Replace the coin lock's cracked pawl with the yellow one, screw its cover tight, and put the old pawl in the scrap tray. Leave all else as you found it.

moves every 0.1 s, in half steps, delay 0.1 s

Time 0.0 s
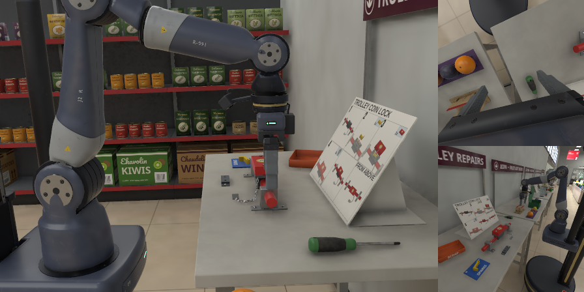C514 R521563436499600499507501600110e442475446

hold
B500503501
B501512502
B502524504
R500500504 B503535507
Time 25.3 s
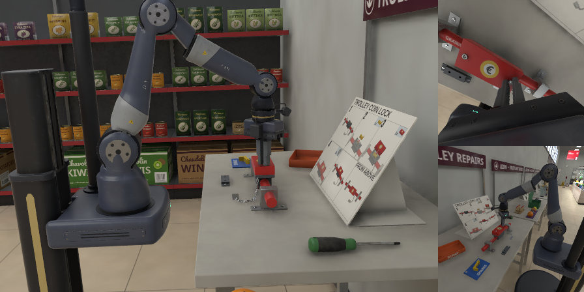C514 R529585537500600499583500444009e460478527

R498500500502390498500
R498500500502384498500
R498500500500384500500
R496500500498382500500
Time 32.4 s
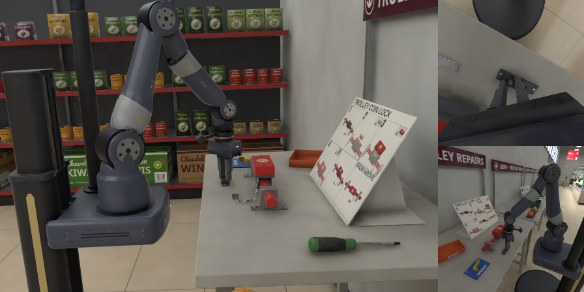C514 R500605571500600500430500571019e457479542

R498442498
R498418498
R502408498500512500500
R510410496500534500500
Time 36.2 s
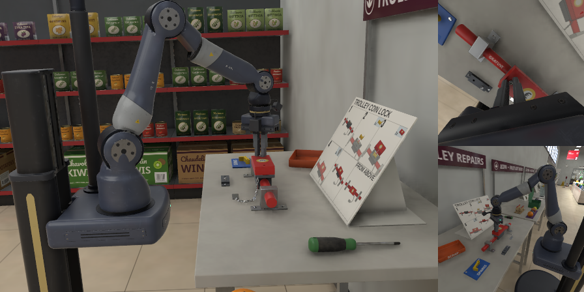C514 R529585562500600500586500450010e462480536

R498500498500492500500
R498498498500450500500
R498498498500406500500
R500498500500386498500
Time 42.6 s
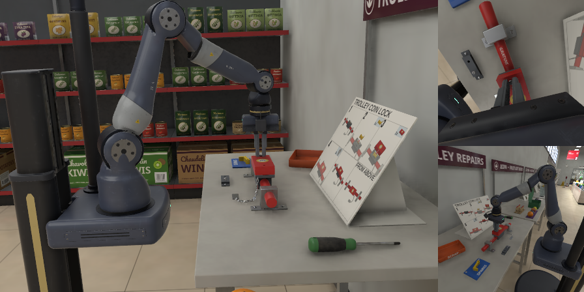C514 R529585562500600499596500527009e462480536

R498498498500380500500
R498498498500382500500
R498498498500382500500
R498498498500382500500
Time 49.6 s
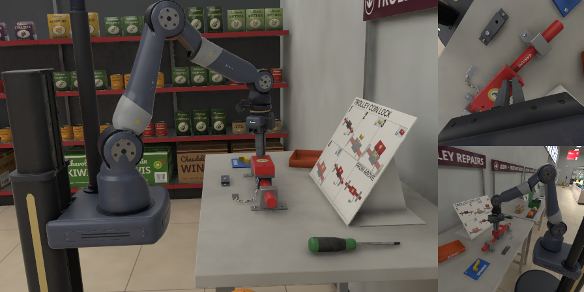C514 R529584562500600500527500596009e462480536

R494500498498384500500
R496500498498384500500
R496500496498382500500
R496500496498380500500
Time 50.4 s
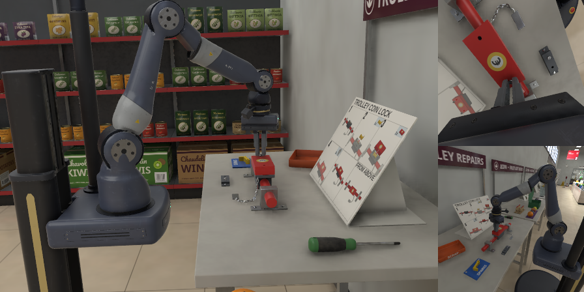C514 R529584563501600500400501505009e462480536

R498500496498382500500
R498500496500382500500
R498500496500380500500
R498500496498382500500
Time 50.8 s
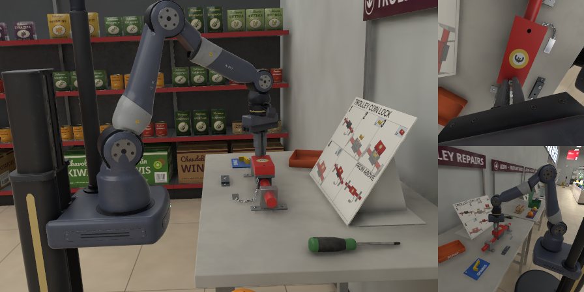C514 R529584563500600500433500425009e462480536

R498500496498382498500
R498500496500392498500
R498500496500434500500
hold
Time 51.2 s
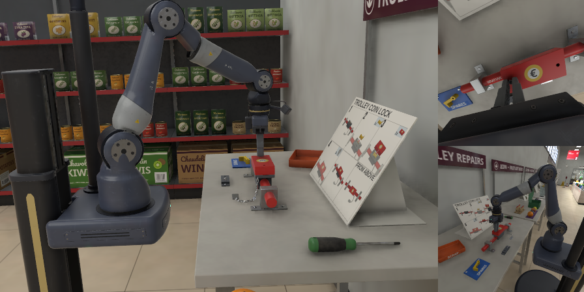C514 R529584563500600500509500400009e462480536

hold
R498500498500500500500
hold
R498500498500508500510
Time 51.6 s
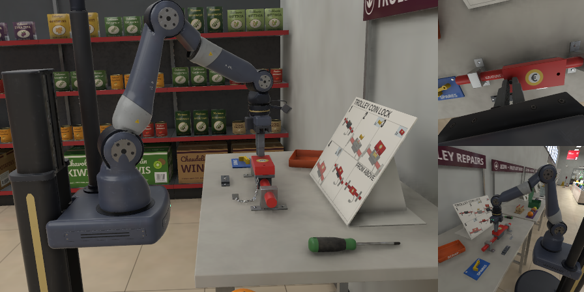C514 R529584563500600500514500401009e462480536

R498500498500550500508
R500500498500594500500
R500498498500614502500
R500498498502616502500
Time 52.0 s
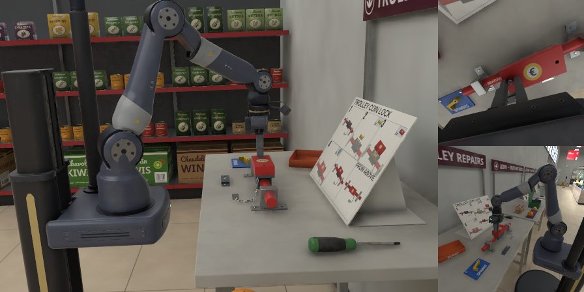C514 R529584562500600500466500406017e462480536

R500498498500618500500
R498498498500620500500
R498500500500618500500
R498500498500618500500
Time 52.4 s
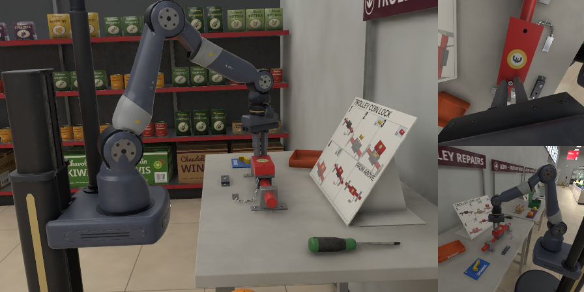C514 R529584562500600500405500468017e462480536

R500498498500618502500
R500498498502616502500
R500500500500618500500
R498500498500618500500
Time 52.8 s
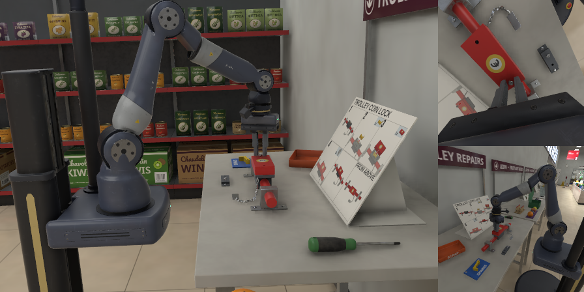C514 R529584562500600500415500553017e462480536

R498498498500618500500
R498498498500616500500
R498500500502618500500
R498500500502618500500
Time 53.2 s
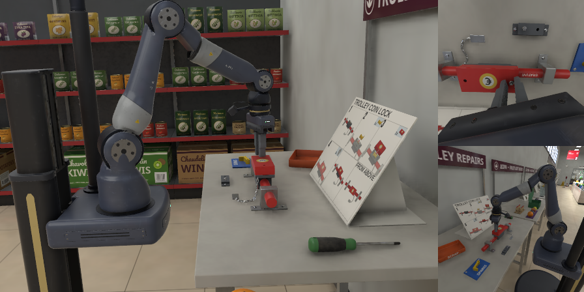C514 R529584562500600499489501599017e462480536

R500498498500620500500
R500498498500618502500
R500500498502618500500
R500500498500616500500
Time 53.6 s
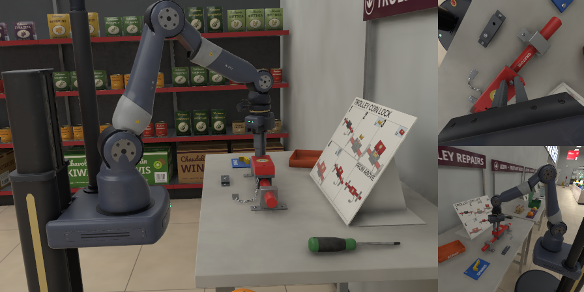C514 R529584562500600500571500570017e462480536

R498498498500618500500
R498498500502618500500
R498498498502618500500
R500500498500610502500
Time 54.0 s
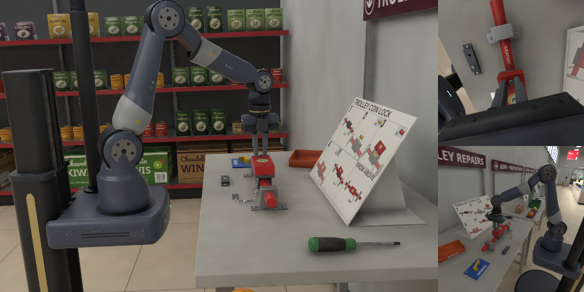C514 R529584562500600500599500488017e462480536

R500500498500566500500
R498498498500522500500
hold
R500498500500500500500
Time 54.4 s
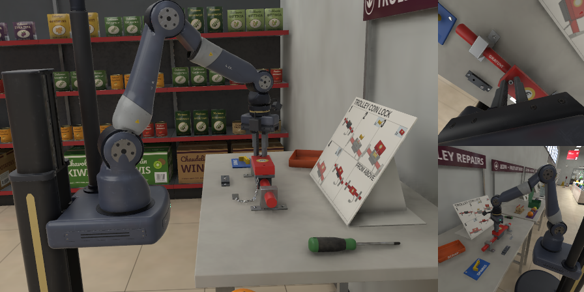C514 R529584562500600500586500449017e462480536

hold
R498500498500500500483
R498500498
hold
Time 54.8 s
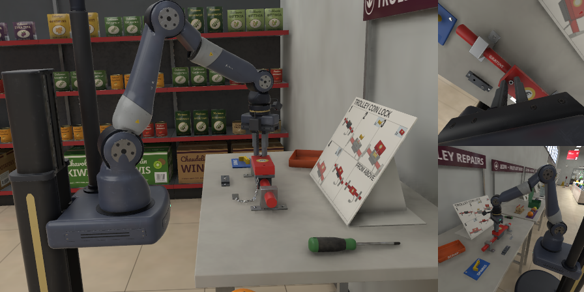C514 R529584562500600500586500449010e462480536

hold
R498500500500492500500
R498498500500454500500
R498498500500414500500
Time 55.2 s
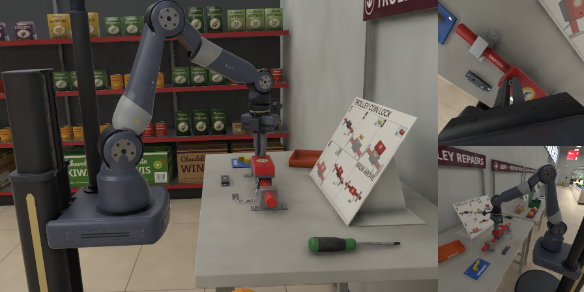C514 R529584562500600500590500456009e462480536

R498498500500392500500
R498498500500386500500
R498498500502380500500
R496498500502380500500
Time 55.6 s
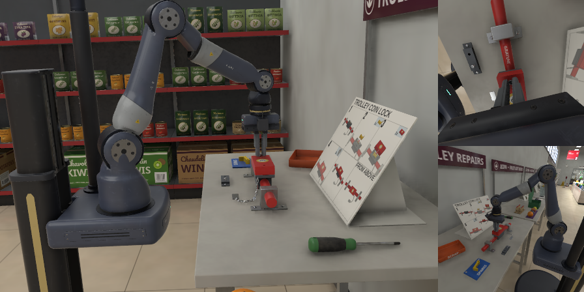C514 R529584562500600499594500534009e462480536

R496498500500382500500
R496498498500382500500
R496498498500380500500
R496498498500382500500
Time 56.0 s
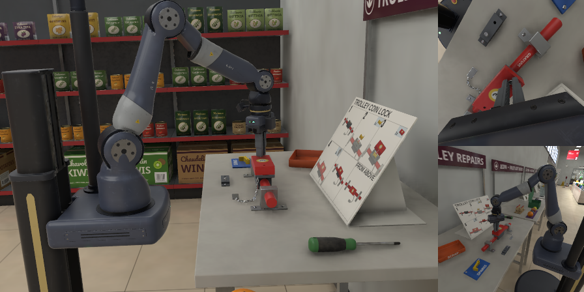C514 R529584562500600500532500595009e462480536

R494498498500382500500
R494498498500380500500
R494498496498382500500
R496498496498382500500
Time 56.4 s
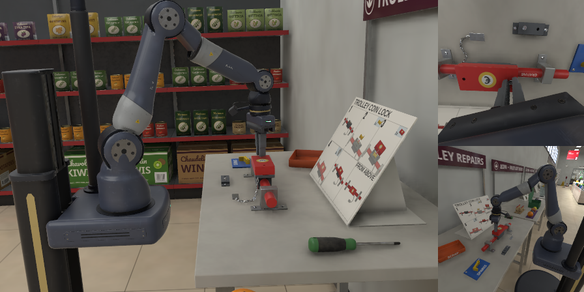C514 R529584563500600500445500583009e462480536

R496498496498382500500
R496498496498380500500
R496498496500382500500
R496498496500382500500
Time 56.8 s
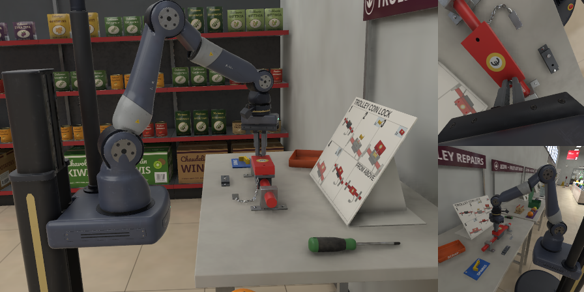C514 R529584563500600500400500510009e462480536

R498498496500380498500
R498498496498382498500
R498498496498384498500
R498498496500398500500
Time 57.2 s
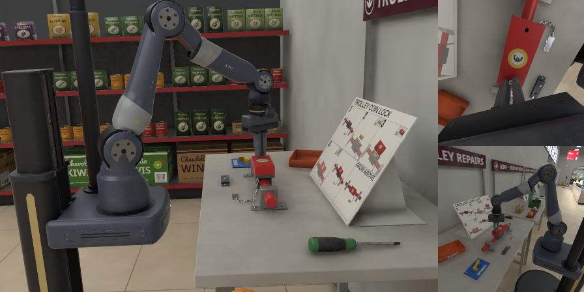C514 R529584563500600500431500428009e462480536

R498496496500440500500
R498490496
R498484498
R500482498500500500500
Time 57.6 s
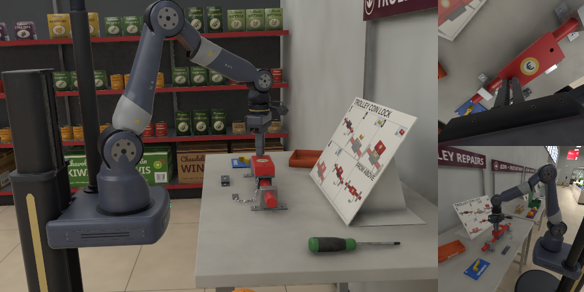C514 R529582562500600500462500408009e461479536

R500488498
hold
hold
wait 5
R494488502500508500500
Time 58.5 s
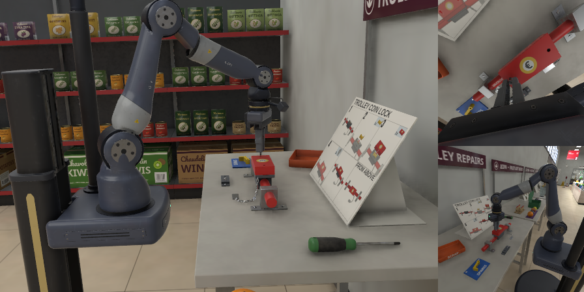C514 R529581562500600500462500407009e460479536

R482480508500520500500
R456484523500548500500
R433494537500574500500
R421498544502588502500
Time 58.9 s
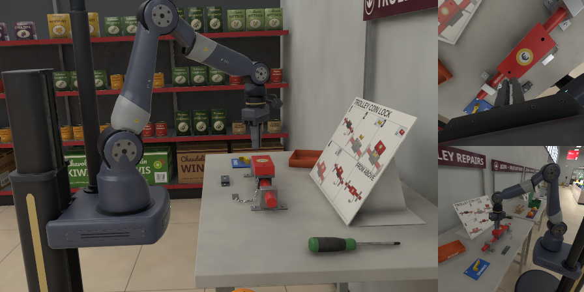C514 R522578566500600500439500421009e454477535

R419500542502592502500
R423510540500590502500
R429522540500582502500
R451542527502558502500
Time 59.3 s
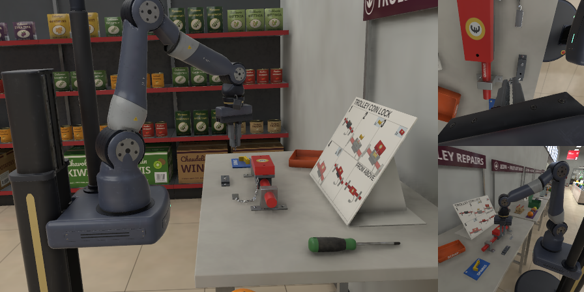C514 R506580576500600499403500476009e446475536

R470562515502534500500
R488574504500514500500
R498572500500504500500
R500556498
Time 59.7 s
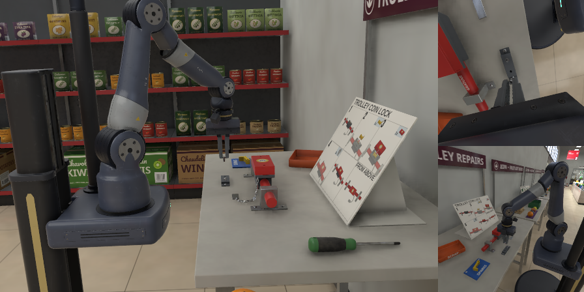C514 R500594579500600499400500498009e452477542

R500538498
R500520498
hold
hold
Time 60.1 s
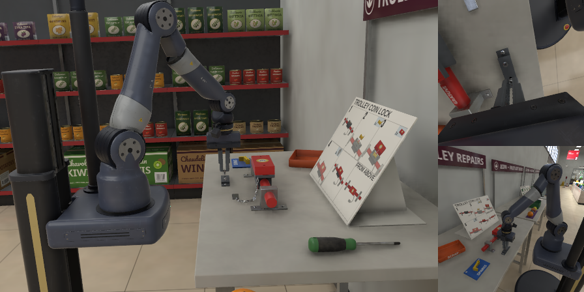C514 R500601579500600500400500498009e455479544

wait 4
R500502498
R500506500
R500510500
R500510500
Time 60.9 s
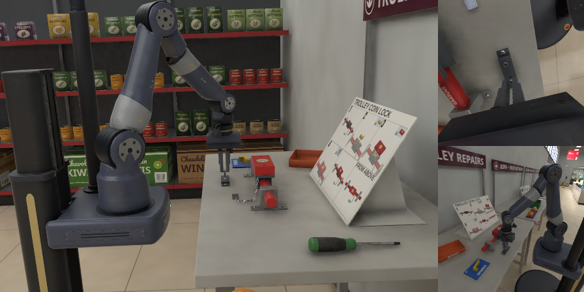C514 R500602580500600500400500498009e456479545

R500510498
R500510498
R500510498
R498508498
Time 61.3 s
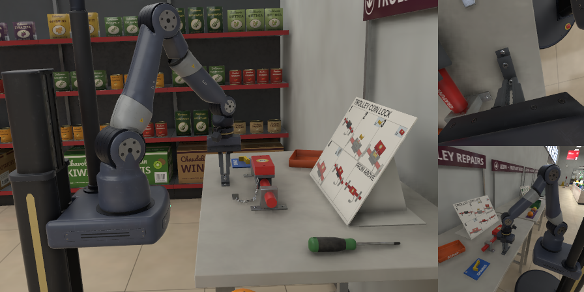C514 R500605580500600500400500498009e458480546

R498508498
R500498498
hold
hold
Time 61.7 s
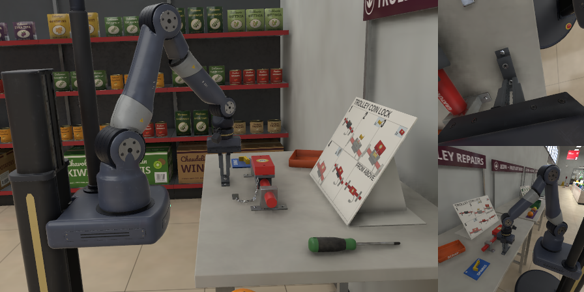C514 R500605580500600500400500498009e458480546

R498500498
hold
hold
R500500500500500500540
R500500500500502500540
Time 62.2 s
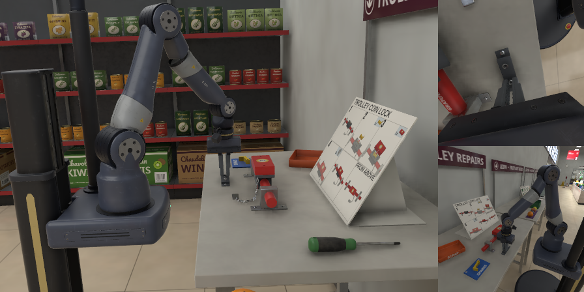C514 R500605580500600500400500498009e458480547

R498500498500502500540
R498498498500500500540
R500498498500498500540
R500498498502500500540
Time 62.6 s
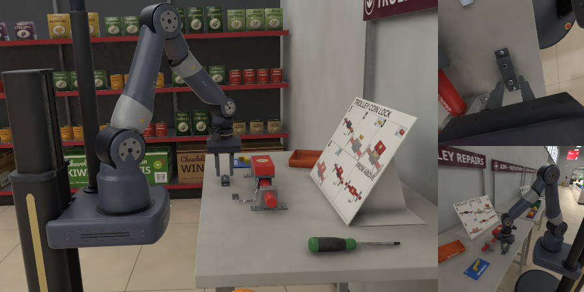C514 R500605580500600500400500499043e458480547

hold
R500500498500500500500
hold
hold
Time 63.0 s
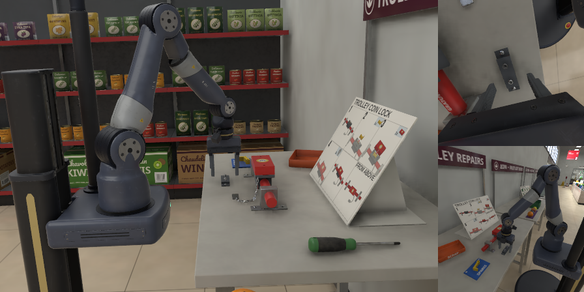C514 R500605580500600500400500499078e458480546

R498490498
R498474498
R500452498
R500424500
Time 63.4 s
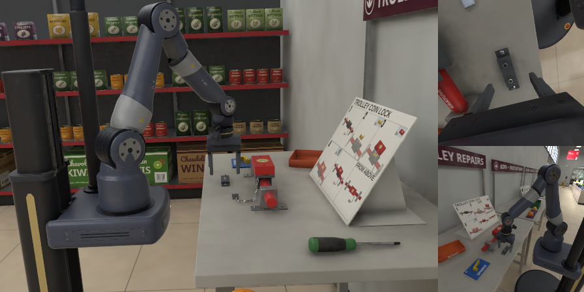C514 R500601580500600500400500499078e454479544

R506410492
R519414476
R537430459
R557462443
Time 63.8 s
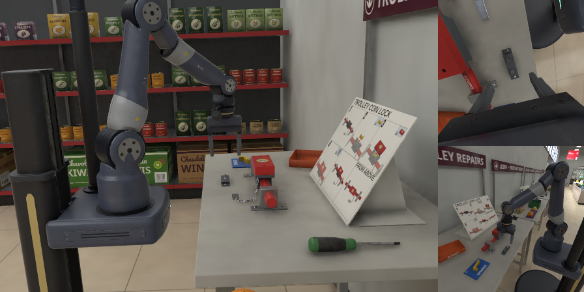C514 R503583576500600500400500499078e446475535

R570486428
R572496424
R572498426
R569500430
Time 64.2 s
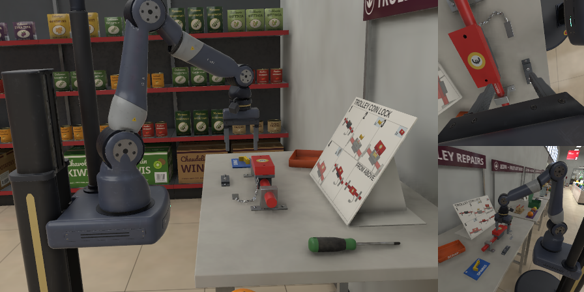C514 R518580561500600501400500499078e453476532

R561502439
R537510461
R516514482
R504508494
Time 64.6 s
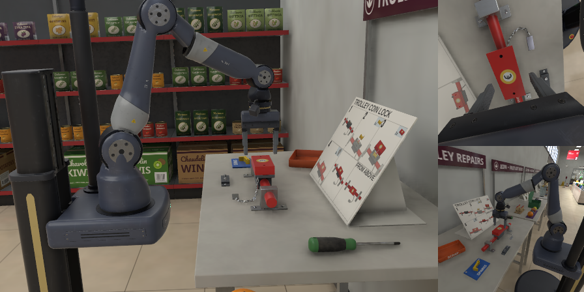C514 R529581550499600500400499499078e459478531

R500500498
hold
hold
hold
R500514498
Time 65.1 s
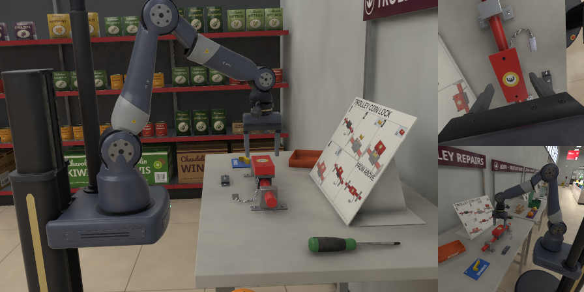C514 R529582550500600500400500499078e459478531

R500530500
R500536500
R500530498
R498516498
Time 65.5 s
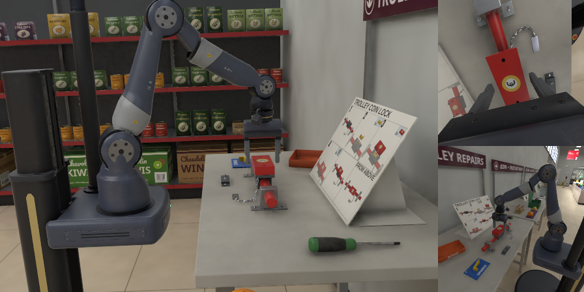C514 R529588550500600500400500499078e463479532

hold
hold
hold
R500500498500500500460
R500500498500500500460
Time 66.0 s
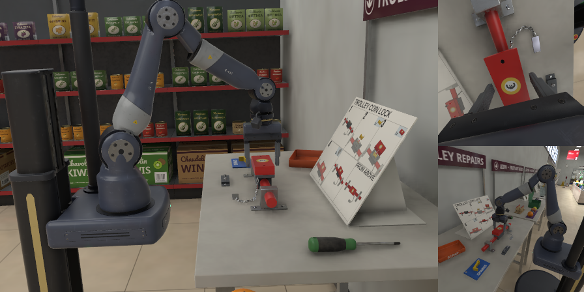C514 R529589550500600500400500499078e463480532

R500500498500500500460
R498498500500500498460
R498498500500500498460
R498498498500500500490
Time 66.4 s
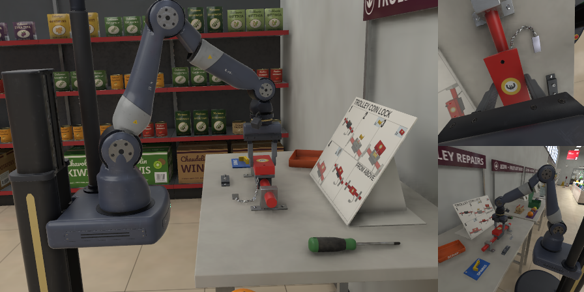C514 R529589550500600500400500499057e463479532

R500500498500500500490
R500500498500500500490
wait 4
R498476500
R496456496
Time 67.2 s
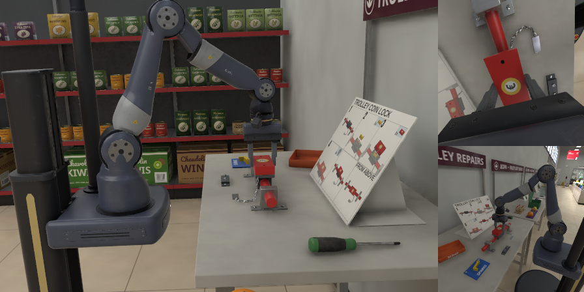C514 R529589550500600500400500499057e462479532

R487452472
R477456444
R464474419
R458490401
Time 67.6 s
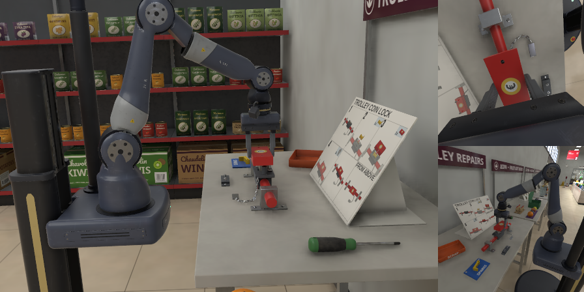C514 R526579542500600500400500499057e453475527

R456498395
R456500397
R454500393
R456500397
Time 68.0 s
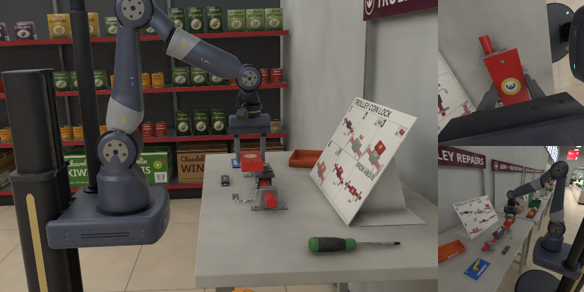C514 R515579519500600501400500499057e443473521

R458506399
R458518403
R470542429
R483566456
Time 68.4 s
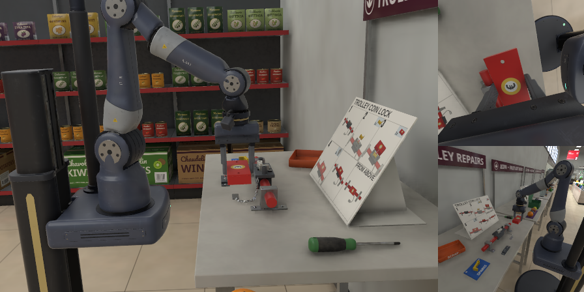C514 R506581499500600501400500499057e441473518

R494582480
R498582494
R500576498
R500560500
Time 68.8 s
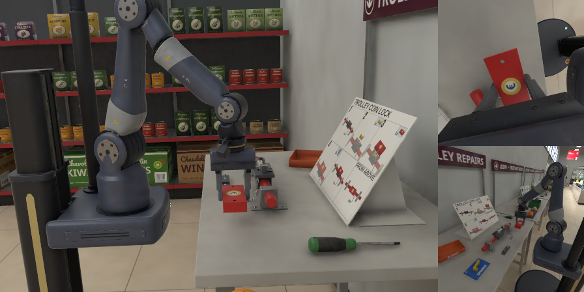C514 R504599495500600500400500499057e454476513

R500540500
R498522500
hold
hold
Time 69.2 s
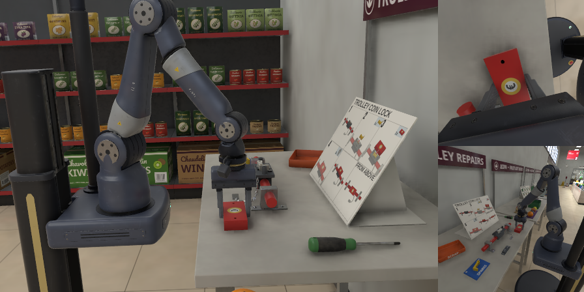C514 R504607495500600500400500499057e459478511

hold
R500500500
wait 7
R500500500500500500513
hold
hold
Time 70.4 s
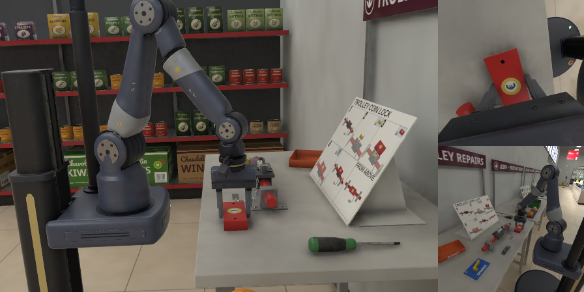C514 R505607495500600500400500499068e459478511

hold
R498496500
R498484500
R500472500
